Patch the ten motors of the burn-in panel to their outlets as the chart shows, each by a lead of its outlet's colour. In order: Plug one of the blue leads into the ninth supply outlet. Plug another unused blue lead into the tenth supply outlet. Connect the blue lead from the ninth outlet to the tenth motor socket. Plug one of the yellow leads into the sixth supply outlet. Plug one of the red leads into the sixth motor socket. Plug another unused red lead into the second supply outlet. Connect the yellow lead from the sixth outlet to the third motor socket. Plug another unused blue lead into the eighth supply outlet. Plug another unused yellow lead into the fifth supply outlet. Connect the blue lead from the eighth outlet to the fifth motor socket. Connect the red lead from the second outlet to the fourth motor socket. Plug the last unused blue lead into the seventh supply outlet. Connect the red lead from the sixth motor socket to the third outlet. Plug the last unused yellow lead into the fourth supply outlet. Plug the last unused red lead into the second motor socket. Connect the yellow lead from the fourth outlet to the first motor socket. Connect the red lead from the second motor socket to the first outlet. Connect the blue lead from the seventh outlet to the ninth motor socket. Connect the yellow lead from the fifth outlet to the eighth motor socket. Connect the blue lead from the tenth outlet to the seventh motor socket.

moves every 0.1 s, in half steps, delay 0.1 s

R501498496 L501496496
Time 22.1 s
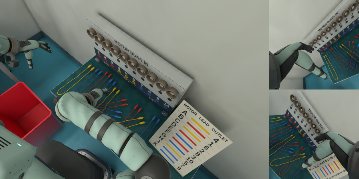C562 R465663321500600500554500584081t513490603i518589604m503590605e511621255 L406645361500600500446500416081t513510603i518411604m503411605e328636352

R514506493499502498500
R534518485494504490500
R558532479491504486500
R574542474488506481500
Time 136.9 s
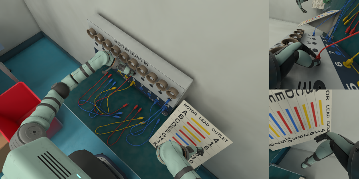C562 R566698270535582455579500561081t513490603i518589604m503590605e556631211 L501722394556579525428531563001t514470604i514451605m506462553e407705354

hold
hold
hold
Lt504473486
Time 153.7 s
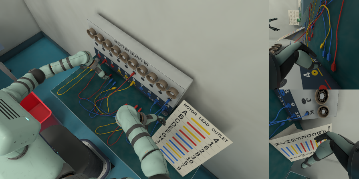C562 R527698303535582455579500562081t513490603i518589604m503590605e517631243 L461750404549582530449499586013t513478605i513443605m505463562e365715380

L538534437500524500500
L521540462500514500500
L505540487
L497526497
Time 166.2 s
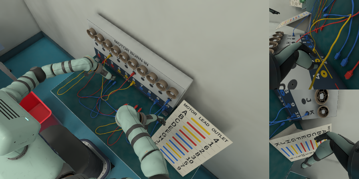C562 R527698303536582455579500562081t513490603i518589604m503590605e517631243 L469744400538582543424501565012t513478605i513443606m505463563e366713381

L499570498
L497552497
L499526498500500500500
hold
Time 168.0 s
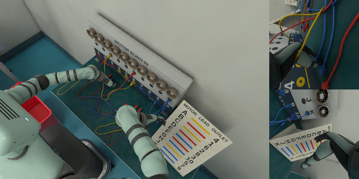C562 R527698303535582455579500562081t513490603i518589604m503590605e517631243 L470766401537582544424500565005t513473605i513448606m505463563e368722375

Lt500495500
Lt500494499i501507498m500500499
Lt501487496i502515495m501500497
Lt502481493i503521492
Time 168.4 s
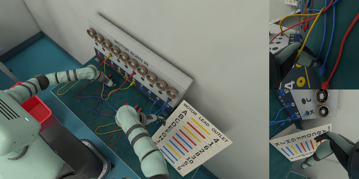C562 R527698303536582455579500562081t513490603i518589604m503590605e517631243 L470765401537582544424500565002t512472605i513450606m505463562e368722375

L499492498t502486495i503515495m500500497
L499474498t501486495m500500497
L498452500t502485495i500517494
L498428500t502487496i500514495m500500497
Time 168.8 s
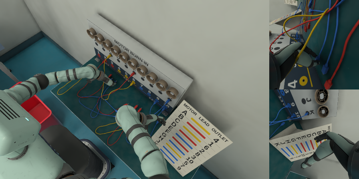C562 R527698303535582455579500562081t513490603i518589604m503590605e517631243 L470762401537582544424500565001t512471605i515451607m505463558e368721376

L500412498
L501406496t502485495i502516494m500500498
L502406492t502483494i503518493m500500498
L507422471t503481493i504520492m500500498
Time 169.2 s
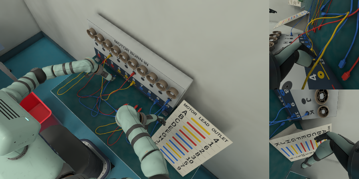C562 R527698303536582455579500562081t513490603i518589604m503590605e517631243 L470743400537581544424500565002t512471605i513451606m505463556e366714381

L513440444t503479492i504522490m500500498
L520466425t503481493i504520492m500499498
L521488419498502500500t503483494i503517493
L518496432t502486496i502513495
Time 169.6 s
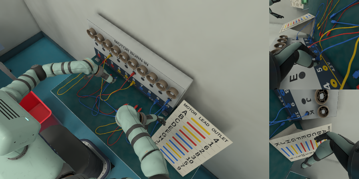C562 R527698303536582455579500562081t513490603i518589604m503590605e517631243 L473733387537582544424500565002t512471605i513452606m505462553e368709383

L511496453500502500500
L504498476
hold
L499496498
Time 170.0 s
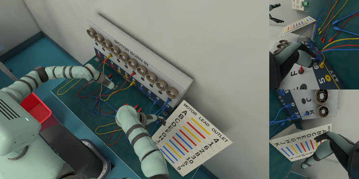C562 R527698303535582455579500562081t513490603i518589604m503590605e517631243 L475733379538582544425500566002t511471605i513451606m505462553e372711382

hold
hold
hold
B500492500
B500477500
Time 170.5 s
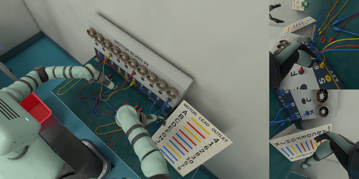C562 R527698303535582455579500562081t513490603i518589604m503590605e517631243 L476733379538582543425500566002t511471605i513451606m505462553e372711382

B500463500
B501455500
L509496490 B501455500
B500463499
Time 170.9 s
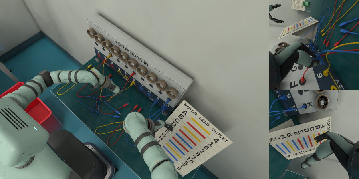C562 R537698293536582455579500562081t513490603i518589604m503590605e528631233 L486733369538582543425500566002t511471605i513451606m505462553e383711373

B500478499
hold
hold
hold
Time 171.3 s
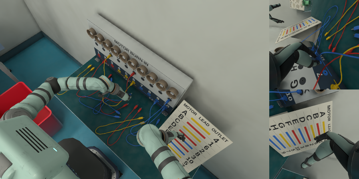C562 R547698285535582455579500562081t513490603i518589604m503590605e536631228 L495733362538582544425499566002t511471605i513451606m505462553e390711366

hold
hold
hold
hold
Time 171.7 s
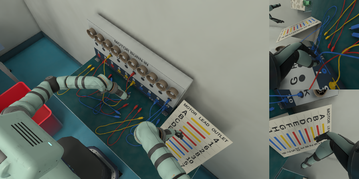C562 R546698287535582455579500562081t513490603i518589604m503590605e536631227 L494733363538582543425500566002t511471605i513451606m505462553e391711366

hold
hold
hold
hold
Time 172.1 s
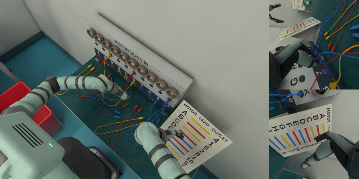C562 R545698287535582455579500562081t513490603i518589604m503590605e536631227 L494733363538582543425500566002t511472605i513451606m505462553e391711366

hold
L502496499
L525496500
L553498502
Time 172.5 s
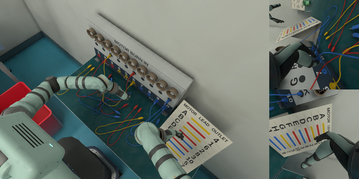C562 R546698286535582455579500562081t513490603i518589604m503590605e536631227 L495733363538582543425500566002t511472605i513451606m505462553e391711366

L580498502t503485495i503515495
L592502503t503482494i503517494
L583522503t503480493i503520492
L566544501t504478491i503522490
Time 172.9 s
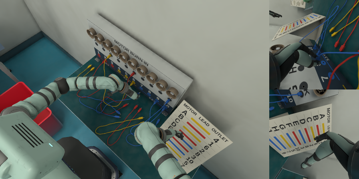C562 R546698287535582455579500562081t513490603i518589604m503590605e536631227 L511734364537582543425500566002t511471605i514451606m505462553e407709363

L536560502t504476490i503524489
L515568506t506474489i503526487
L511554515
L514534520i504525487
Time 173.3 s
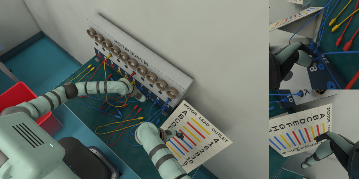C562 R546698286535582455579500562081t513490603i518589604m503590605e536631227 L521747365538582543425500566001t509471605i514452606m505462553e416711356

L509516512t508474489i505525488
hold
L496496499t507477491i504522490
Lt506484494i503515494
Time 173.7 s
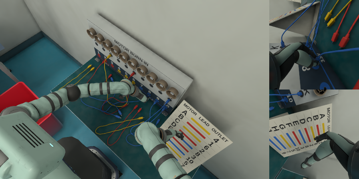C562 R546698286535582455579500562081t513490603i518589604m503590605e536631227 L524752367538582543425500566001t510471605i513452606m505462553e419712354

Lt505486495i502513495
hold
Lt504486496
hold
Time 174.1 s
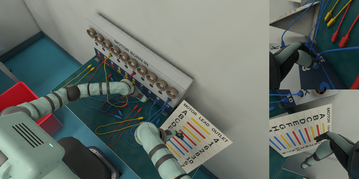C562 R546698286535582455579500562081t513490603i518589604m503590605e536631227 L523752367538582543425500566002t512472605i513452606m505462553e418712354

hold
hold
hold
hold
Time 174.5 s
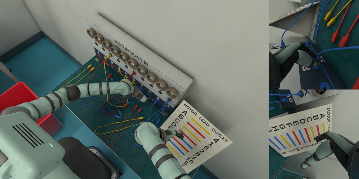C562 R546698286535582455579500562081t513490603i518589604m503590605e536631227 L523752367538582543425500566003t513472605i513452606m505462553e418712354

Lt501485495
hold
hold
hold
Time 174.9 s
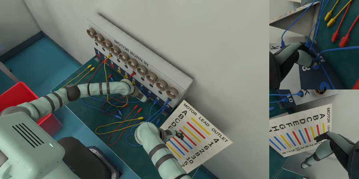C562 R546698286535582455579500562081t513490603i518589604m503590605e536631227 L523752367538582543425500566003t513472605i513452606m505462553e418712354

hold
hold
L500496500498500501500
L504496501495500503500
L504496501495502503500
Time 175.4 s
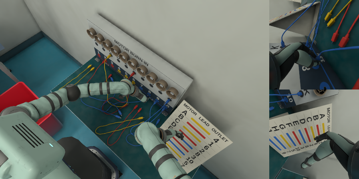C562 R546698286535582455579500562081t513490603i518589604m503590605e536631227 L523752368537582543425500566002t513472605i513452606m505462553e419711354

L504496501495502503500
L501496502
L500496502
L501496502
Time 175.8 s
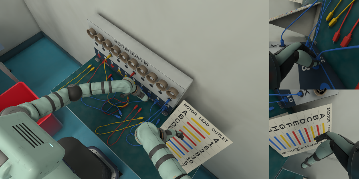C562 R546698286535582455579500562081t513490603i518589604m503590605e536631227 L525752368536585540425500567002t512472605i513452606m505462553e421710354

L501496504
L501496504
L503496505t500485495
Lt500483494i503516494
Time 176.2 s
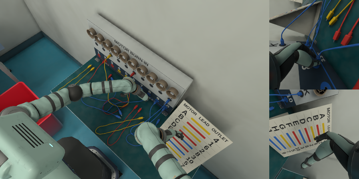C562 R546698286535582455579500562081t513490603i518589604m503590605e536631227 L525752369536585540425501567002t513472605i513452606m505462553e423709353

Lt499481493i503518493
Lt500479492i504520491
Lt500477491i503523490
Lt501475489i503524488
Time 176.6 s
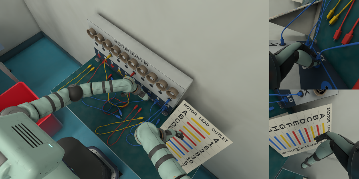C562 R546698286535582455579500562081t513490603i518589604m503590605e536631227 L526752369536584540425500566002t514472605i515452606m505462553e423709353

Lt501474489i505525488
Lt501471486i506528485
L499498504t501469485i506530483
L501498506i506531483
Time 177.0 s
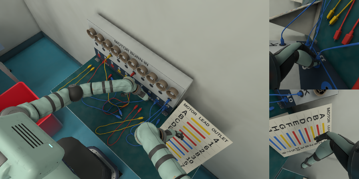C562 R546698286535582455579500562081t513490603i518589604m503590605e536631227 L526752369536584540425500567002t513471605i513452606m505462553e423709353

L503498507
L502498509t502469485
hold
hold
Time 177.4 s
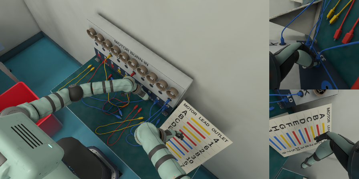C562 R545698286535582455579500562081t513490603i518589604m503590605e536631227 L526752370536585539425501567001t513471605i514452606m505462553e424708353

L504498509
L507500512
L509500514
L507498512
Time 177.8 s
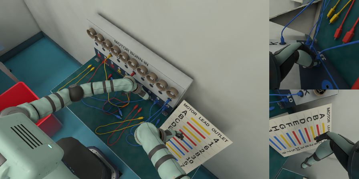C562 R545698286535582455579500562081t513490603i518589604m503590605e536631227 L527752371536585539426501567001t514471605i514452606m505462553e425708352

Lt502468484
hold
L498498501
L493498494
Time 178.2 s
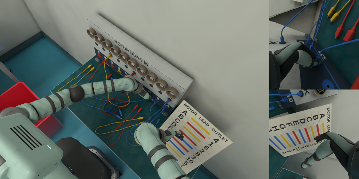C562 R545698286535582455579500562081t513490603i518589604m503590605e536631227 L527752371536585539426500567001t515471605i514452606m505462553e426707352

L493498494
L495496495
hold
Lt503475490i504525488
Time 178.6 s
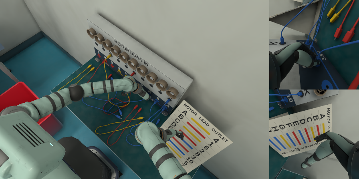C562 R546698287535582455579500562081t513490603i518589604m503590605e536631227 L526752371536584540425500566001t513471605i514452606m505462553e424708353

Lt502484494i502516493
Lt501494498i501506498
Lt501500500i501500500
Lt500501500i500499500
Lt500501500i500498500
Lt500501500i500498500
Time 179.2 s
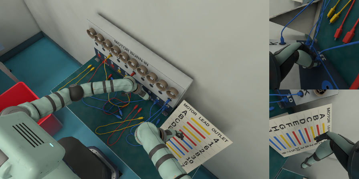C562 R546698286535582455579500562081t513490603i518589604m503590605e536631227 L526752370536584540425501567005t512474605i514450606m505462553e424708353

Lt501504499i500494499m500500501
Lt500507499i499493499m500501505
Lt500505499m500501504
Lt500501500i499497500m500501506
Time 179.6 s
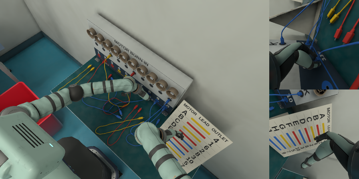C562 R546698286535582455579500562081t513490603i518589604m503590605e536631227 L526752370536584540425500567011t513477605i513446606m505462554e424708353

L496494499m500499503
L490480491i500501500m500499503
L482466479i500501500m500500502
L471468464500506500500
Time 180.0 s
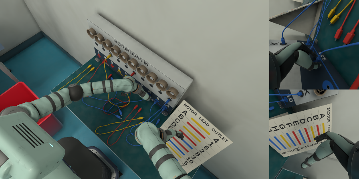C562 R546698286535582455579500562081t513490603i518589604m503590605e536631227 L526750369536584540425501566014t513479605i513443606m505462559e423708354

L466476453500512500500
L473490450500520500500m500500501
L480506452500530498500
L486512454500534498500m500500501
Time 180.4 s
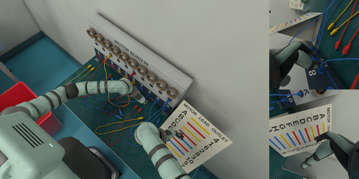C562 R546698286535582455579500562081t513490603i518589604m503590605e536631227 L520746360539584537431500573013t513478605i513443606m506463561e416711357

L486512454500534498500
L486512454500534498500
L486512454500534498500
L486512456500534498500
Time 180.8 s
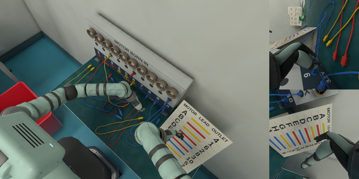C562 R546698286535582455579500562081t513490603i518589604m503590605e536631227 L518749350549583526452500588013t513478605i513443606m506463562e414714356

L488514456500532498500
L489522460500528498500
L489534467500524498500
L492540482500516500500
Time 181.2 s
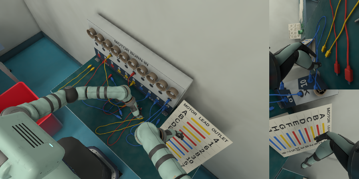C562 R546698286535582455579500562081t513490603i518589604m503590605e536631227 L515754340555582514475500597013t513478605i513443606m506463562e415716353

L496538493
L499522498500500500500
hold
hold
